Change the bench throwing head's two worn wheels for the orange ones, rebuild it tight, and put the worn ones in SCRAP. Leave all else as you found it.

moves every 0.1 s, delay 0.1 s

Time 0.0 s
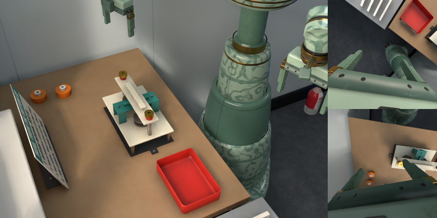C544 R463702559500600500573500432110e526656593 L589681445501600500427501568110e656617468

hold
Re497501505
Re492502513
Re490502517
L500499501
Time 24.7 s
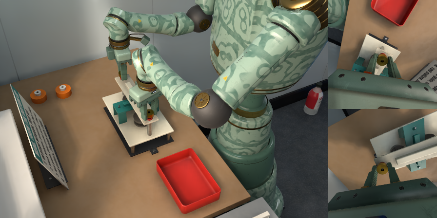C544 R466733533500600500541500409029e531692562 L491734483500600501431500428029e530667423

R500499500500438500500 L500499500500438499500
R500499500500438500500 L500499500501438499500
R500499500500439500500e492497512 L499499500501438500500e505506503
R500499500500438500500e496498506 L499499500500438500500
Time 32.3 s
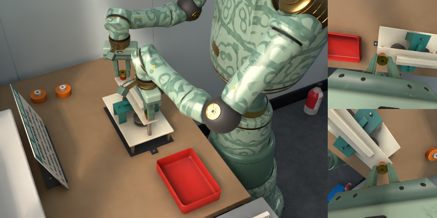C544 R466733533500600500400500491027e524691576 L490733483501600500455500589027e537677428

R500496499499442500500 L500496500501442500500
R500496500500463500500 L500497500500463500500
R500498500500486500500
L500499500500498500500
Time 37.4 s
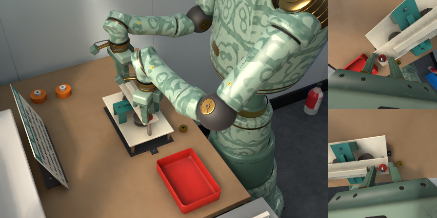C544 R466736533500600500447500585038e532692560 L490736484501600500541500591038e533673427

R500500500500500501462 L501500500500500500462
hold
R500499500500500500500
hold
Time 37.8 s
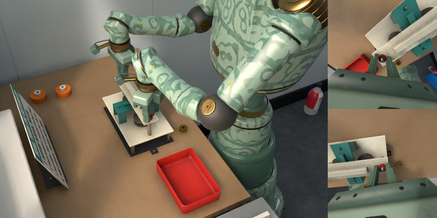C544 R466736533500600500447500585021e533692560 L491736483501600500541500591021e534673426

hold
R501500500
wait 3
R500484500 L500485500
R499472503 L500473497
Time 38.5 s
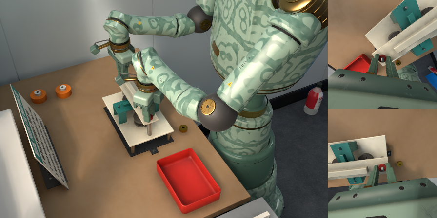C544 R466736533500600500447500585021e532692560 L491736483501600500541500591021e534673426

R493484516 L499482483
R487506529 L498502467
R485526533 L498520460
R486538532 L498531459
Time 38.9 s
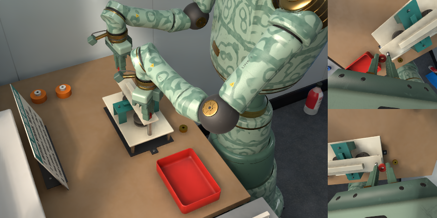C544 R463731539500600500447500585021e529692565 L490731477500600500541500591021e534670420

R487544530 L497535459
R487546529501500502500 L497536459499500501500
R488547527 L497536460
R490546523 L498537460
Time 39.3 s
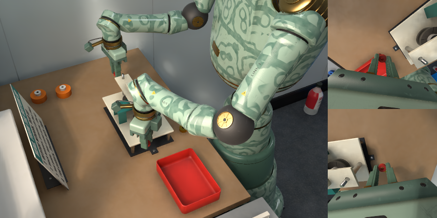C544 R457748552501600500447500585021e528692564 L489745459501600500541500591021e542672414

R493538515 L498538462
R497529506 L498537466
R499518502 L499531477
R501510500 L500523489
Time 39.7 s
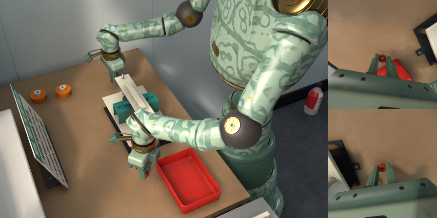C544 R453765559500600501447499585021e523690564 L488761443501600499541500591021e546674414

R501506500 L500514497
R500506500 L500508500
L500506501
R500502500500500500517 L500506501500500500517
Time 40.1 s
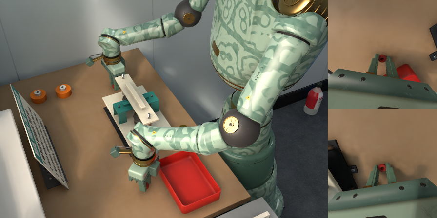C544 R454768559499600501447499585021e522689564 L488768440500600499541501591021e546676417

hold
L500503500
hold
hold
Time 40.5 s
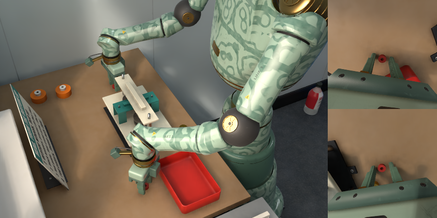C544 R453768560499600501447499585037e522689564 L488769440501600499541500591038e545677418

hold
R502485498500499500500
R502468496500497500500e513507506
R504455490500493500500
R508452484500487500500
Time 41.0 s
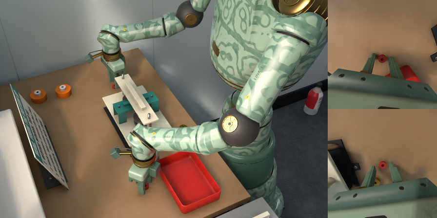C544 R454762559499600501445499584038e525690565 L488769440501600499541500591038e545677418

R510451479500484500500
R511451475500482499500
R512453472500480499500
R513456470500477499500
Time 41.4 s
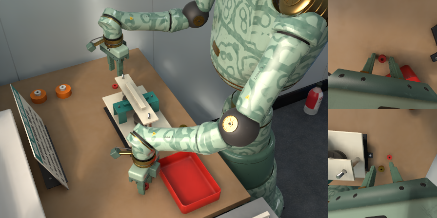C544 R458742551498600501429498570038e529692568 L488769440501600499541500591038e545677418

R517468463500471499500
R521480455499466499500e489496507
R524490451499463499500
R524495451500462499500
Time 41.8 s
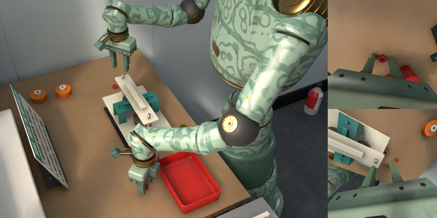C544 R465728535498600500407498537038e525691573 L488769440501600499541500591038e545677418

R524497449500461499500
R523498450499462499500
R522506454499465499500
R519515460499470500500
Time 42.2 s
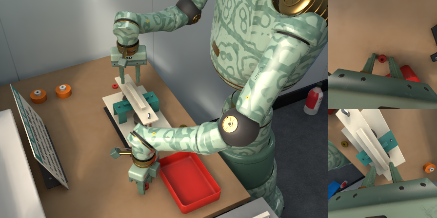C544 R475727515499600500402499482038e522690567 L488769440501600499541500591038e545677418

R512521476499482500500
R505520491
R500513500
R500505500500500500462
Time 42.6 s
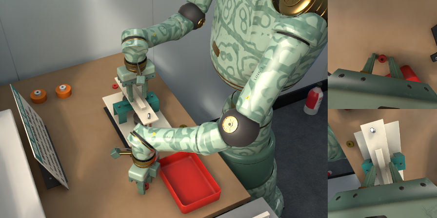C544 R480734504499600499410499455038e526690560 L488769440501600499541500591038e545677418

hold
hold
hold
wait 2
R499483501 L500485501
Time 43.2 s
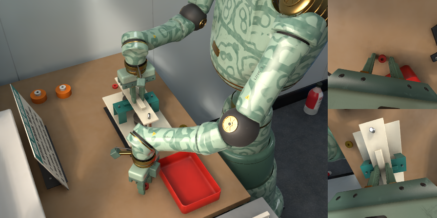C544 R480735504499600499411499455017e526690560 L488769440501600499541500591038e545677418

R500468502 L499469504500498501496
R503464512 L497460515500494501500
R507471525 L497461529500489500500
R511491539 L496463539500486499500
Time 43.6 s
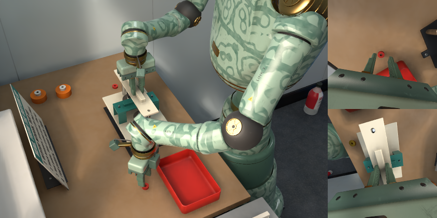C544 R480726506499600499410499455017e521689564 L488759443500600499538501593034e547674413

R515511548 L495466543500484499500
R516521552 L494468544500484499500
R516522551 L495469544500484500500
R516524551 L494472545500484500500
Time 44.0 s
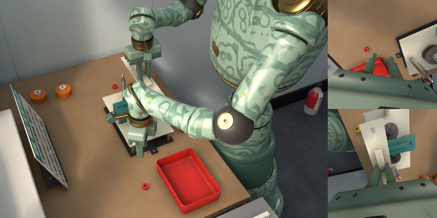C544 R486727524499600499410499455017e527692581 L485745460500600499517501599034e541673417

R515526549e544506527 L494477546500483499500
R513533544e552507508 L494483549500481499500
R511541536e550507493 L494490551501480500500
R508550523e539506484 L493495553501480500500
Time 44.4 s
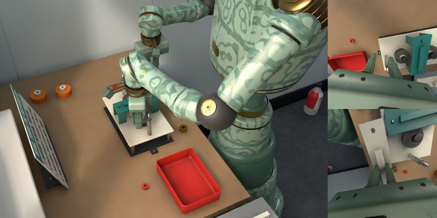C544 R491739544500600498411499455017e546695592 L482735480501600499491501600034e532673429

R504553511e524504479 L493499552500481500500
R502546503e516503472 L493505550500482500500
R501533500e511502474 L494512543500484500500
R501520498 L497517526501490501500
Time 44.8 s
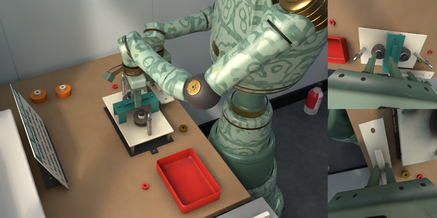C544 R493759551500600499411500455017e558697584 L479735501501600499464501593034e526673448

R500511498 L499518509
R500507498 L500513500
R500506498
R500503499 L500500499500500500500
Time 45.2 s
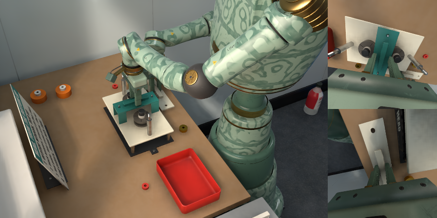C544 R494766551500600499411499455017e560697579 L478741508501600500456501590034e526674456

hold
hold
R500502500500500500519 L500500500500500500466
hold
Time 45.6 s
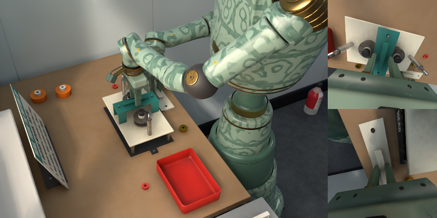C544 R494766551500600499411499455017e559697579 L478741508501600500456501590034e526674456

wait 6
R501501500
hold
hold
R501486500 L500486500
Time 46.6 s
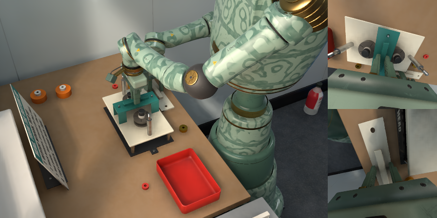C544 R494767551499600499411499455036e559697579 L478741508501600500456501590013e526674456

R500470498499501500500 L500472497
R495459492500507500500 L498467482
R491459486500512500500 L496473469
R492473488500510500500e483500507 L496484475
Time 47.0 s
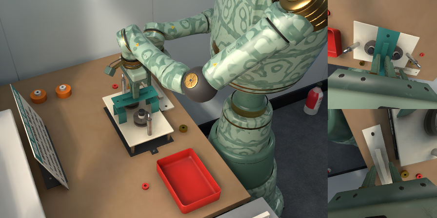C544 R492754549499600499408499461036e559697581 L478731504500600500456500590013e525673451

Re482498519
R499499501e483497525 L500499500
R498496499499503500500e481495522 L499499497
R490484485500514500500e475497505 L496497476
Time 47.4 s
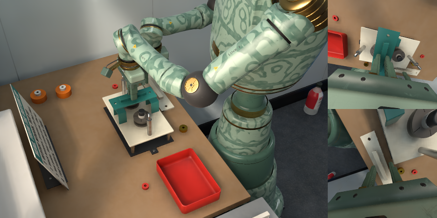C544 R491750547499600499405499467036e552697587 L477728499501600500456501590013e525672445

R482473472500524499500 L493496456
R478468465500530499500 L491496446
R477470465500532500500 L491499446
R476477464500533500500 L492507450
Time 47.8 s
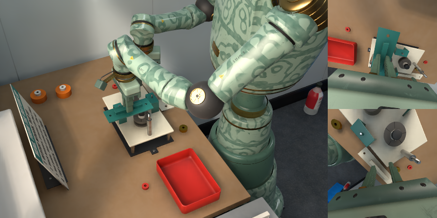C544 R483739535499600500400499503036e541696583 L474727481501600500456500590013e527671435

R476487463500534500500 L493518455
R479505467500530500500 L494531462
R484521475500522501500 L495541469
R492525487500512501500e503497479 L496546474
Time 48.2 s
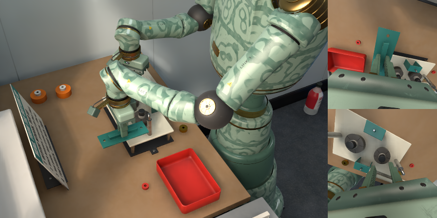C544 R474737521500600500411500546036e533693564 L471737463502600500456501590013e531671426

R498520497 L496547477
R500512502 L496547479
R501505501500499500464 L497544482
L499535489
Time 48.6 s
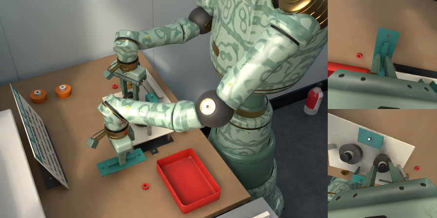C544 R473744519499600500415499552036e534693558 L470756453502600500456501590013e533674431

L499524496
L500514501
L500508501500500501500
L500506501
